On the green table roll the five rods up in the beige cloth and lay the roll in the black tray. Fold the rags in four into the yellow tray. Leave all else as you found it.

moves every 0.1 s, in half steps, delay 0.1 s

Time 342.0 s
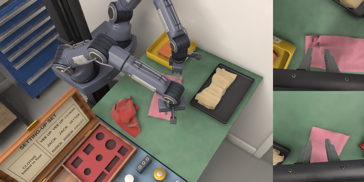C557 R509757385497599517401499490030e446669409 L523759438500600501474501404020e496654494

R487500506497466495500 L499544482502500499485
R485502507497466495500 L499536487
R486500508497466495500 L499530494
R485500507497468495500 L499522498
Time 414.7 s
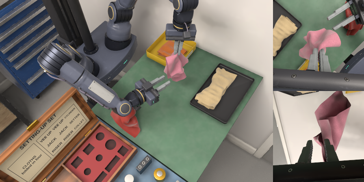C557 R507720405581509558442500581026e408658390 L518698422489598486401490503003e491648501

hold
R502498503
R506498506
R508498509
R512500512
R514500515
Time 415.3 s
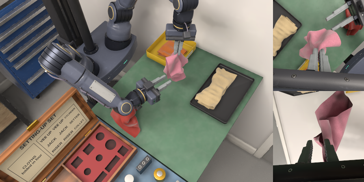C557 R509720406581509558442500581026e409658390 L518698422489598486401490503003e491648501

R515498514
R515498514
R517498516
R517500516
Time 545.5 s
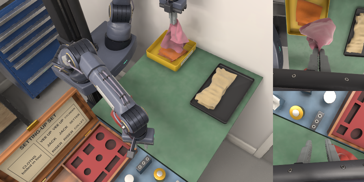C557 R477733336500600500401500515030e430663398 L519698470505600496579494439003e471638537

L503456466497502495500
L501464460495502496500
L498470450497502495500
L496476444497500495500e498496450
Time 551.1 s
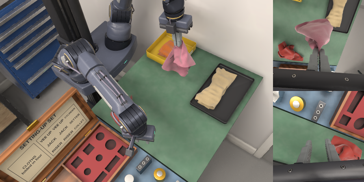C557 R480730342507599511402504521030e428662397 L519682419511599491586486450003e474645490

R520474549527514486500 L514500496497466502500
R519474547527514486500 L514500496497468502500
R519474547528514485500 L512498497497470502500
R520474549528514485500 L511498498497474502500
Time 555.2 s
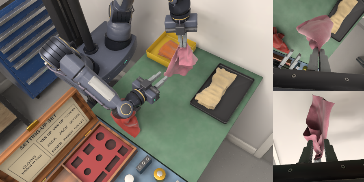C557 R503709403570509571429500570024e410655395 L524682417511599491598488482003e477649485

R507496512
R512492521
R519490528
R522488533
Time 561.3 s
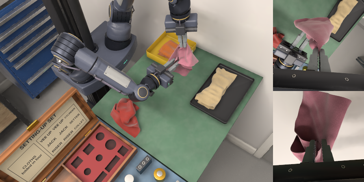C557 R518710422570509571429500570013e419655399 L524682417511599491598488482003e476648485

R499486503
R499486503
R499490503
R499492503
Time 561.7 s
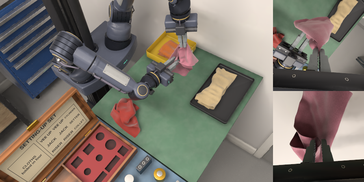C557 R519707422570509571429500570013e418654400 L524682417511599491598488482003e476648485

hold
hold
R499498503
hold
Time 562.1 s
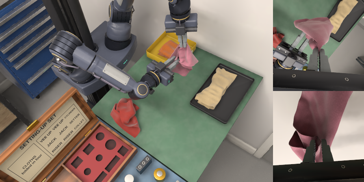C557 R519707422570509571429500570013e418654400 L524682417511599491598488482003e476648485

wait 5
R499496503
R499494503
R499494503
hold
hold
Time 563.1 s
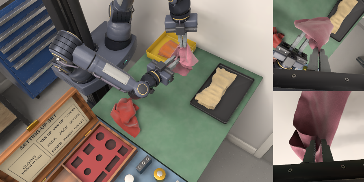C557 R519706423570509571429500570013e418654400 L524682417511599491598488482003e476648485

hold
R499498503500500500494
R499498503500500500494
R499498503500500500494
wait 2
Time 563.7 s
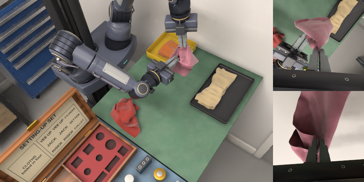C557 R519706423570508571429500570004e418654400 L524682417511599491598488482003e476648485

R498500501500500500495
hold
hold
hold
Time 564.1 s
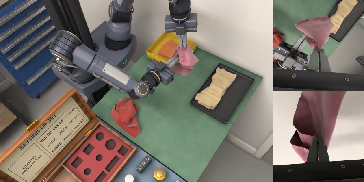C557 R519706423570508571429500570002e418654400 L524682417511599491598488482003e476648485

hold
R495494499498498504500
R490492495497498507500 L501500506
R485488486495496510500 L503500510
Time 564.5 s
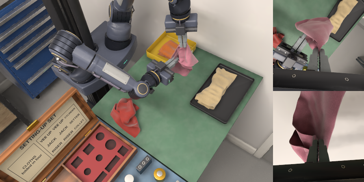C557 R518705422569511571428499570002e417653401 L524682417511599491598488482003e477648485

R480486482493492511500 L504500511
R477480477492490514500 L506500513
R475480473492492514500 L507502512
R475476473490492515500 L506502510
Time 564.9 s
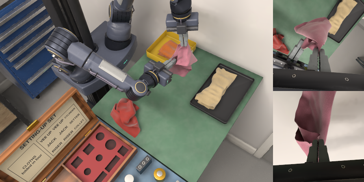C557 R515703418565519574425496566002e415652402 L525682419511599491598488482003e477648486

R476472475488494514500
R479468477485496514500 L500498504
R482466478484498512500
R485462479484498512500
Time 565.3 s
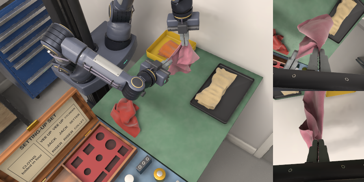C557 R510697412559532574423495564002e412649404 L526683420511599491598488482003e477647487

R485462479483498510500
R485462479483498510500
R486466480485498509500
R489474486488500507500
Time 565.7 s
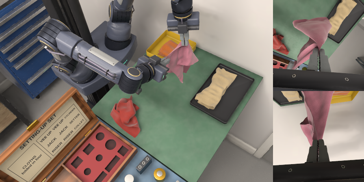C557 R507690408555545570423496564002e410646407 L526683420511599491598488482003e477647487

R490482492493500504500
R493488497
hold
R497498499
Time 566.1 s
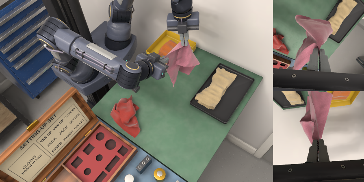C557 R506687406554550568423497564002e409646408 L525683420510599491598488482003e477647487

hold
hold
hold
hold
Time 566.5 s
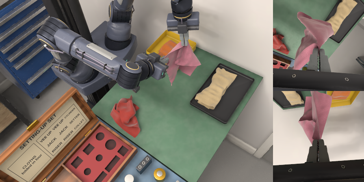C557 R506687406554550568423497564002e409646408 L525683420510599491598488482003e477647487

L501500506
hold
hold
L500498504
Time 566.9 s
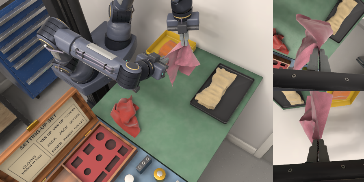C557 R506687406554550568423497564002e409646408 L525683420510599491598488482003e477647487

L499500503502500499510
L499500503502500499509
L499500503
L499498503500500500500
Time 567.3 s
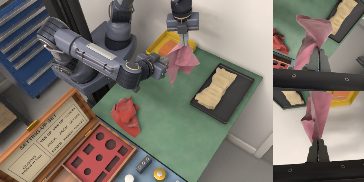C557 R506687406554550568423497564002e409646408 L525683419510599491598488482003e477648487

L500498504497502502517
R499498503498500501500 L503498510492504507500
R497498502495498503500 L511498519489508513500
R493496497490498506500 L518496526485512518500
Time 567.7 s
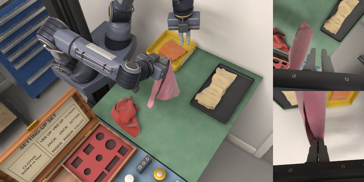C557 R506687405553552567423497564002e409646408 L526682421505599487598492480024e479647490

R489494490486500511500 L520500530480512521500
R486490485479500515500 L517506527478512522500
R482488483474500518500 L511514522477512521500
R481490481472498519500 L503526512475514520500
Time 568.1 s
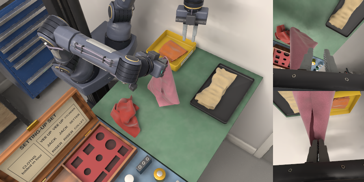C557 R504685403548563561423498564002e409645410 L530683425491596475596502473024e484646496

R481490481473498521500 L495534508474512518500
R481490481473498521500 L493540504474510518500
R481488481473500521500 L490540503474510518500
R482490483473500521500 L491540501473512517500
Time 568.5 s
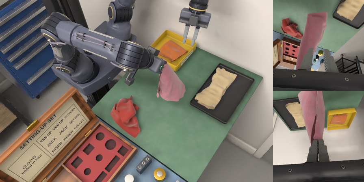C557 R500684398537580547423499563002e412645413 L530691427476588459593509464024e488645505

R482492483473498521500 L491542501473512517500
R483494484473498521500 L491544501473512517500
R485494486473498521500 L491544501473510517500
R485496486472500519500 L490542499473510517500
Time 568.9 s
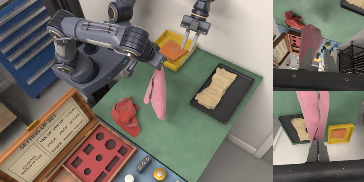C557 R497682394523593529422499563002e418645417 L528701426460573445587512453024e493647511

R485496486472498519500 L486542497473508517500
R486496488473498521500 L484544493471506513500
R486496488475498520500 L483544487468504512500
R486496488476500519500 L481544484468502512500
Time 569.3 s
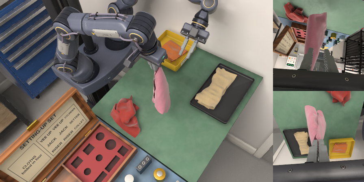C557 R495681392510599513422500563002e421645420 L526709425452558435584511447024e498649513

R487496489479500515500 L480544482468502510500
R490498492486500511500 L478546483468502510500
R493498497492498507500 L481544484468500510500
L482542485470500511500
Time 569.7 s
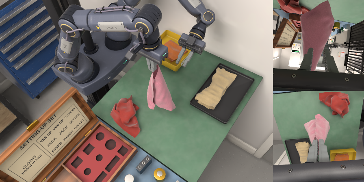C557 R493681390501600501422500562002e425646423 L522718421447539425583505444024e504654513

R497498502498500501500 L483534487473500509500
L487526489480500505500
L491514494488500503500
L495506499
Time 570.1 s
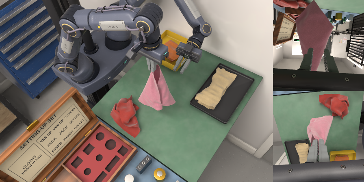C557 R493681390500600499422500562002e426646423 L519725419445522419583500444024e512661512

L496500500498500501500
hold
hold
hold
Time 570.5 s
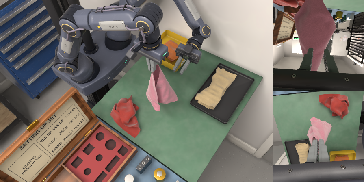C557 R493681390500600500422500562002e426646423 L519726419445521419583500444024e513663512

R497500499
R495500499 L497498499
L496498498
hold
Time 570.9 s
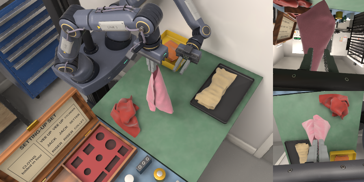C557 R492681389500600500422500562002e425646423 L519726418445521419583500444024e513663512

hold
hold
hold
hold
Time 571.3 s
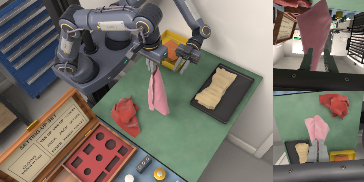C557 R492681389500600500422500562002e425646423 L519726418445521419583500444024e513663512

hold
hold
hold
hold
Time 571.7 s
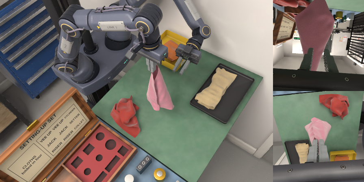C557 R492681389500600500422500562002e425646423 L519726418445521419583500444024e513663512

hold
hold
hold
hold
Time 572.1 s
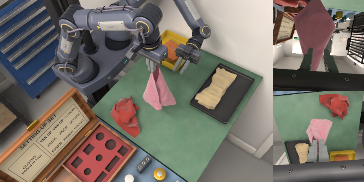C557 R492681389500600500422500562002e425646423 L519726418445521419583500444024e513663512

hold
hold
hold
hold
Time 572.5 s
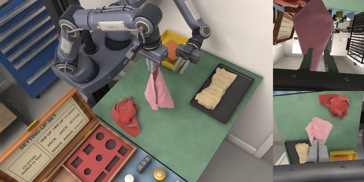C557 R492681389500600500422500562002e425646423 L519726418445521419583500444024e513663512

hold
hold
hold
hold
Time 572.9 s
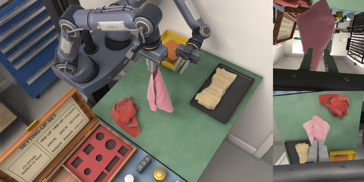C557 R492681389500600500422500562002e425646423 L519726418445521419583500444024e513663512

hold
hold
hold
hold
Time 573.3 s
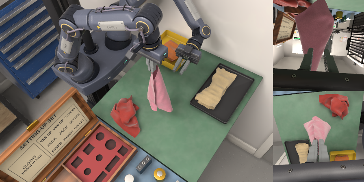C557 R492681389500600500422500562002e425646423 L519726418445521419583500444024e513663512

hold
hold
hold
hold
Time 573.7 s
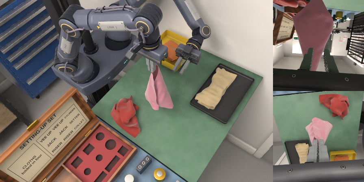C557 R492681389500600500422500562002e425646423 L519726418445521419583500444024e513663512

hold
hold
hold
hold
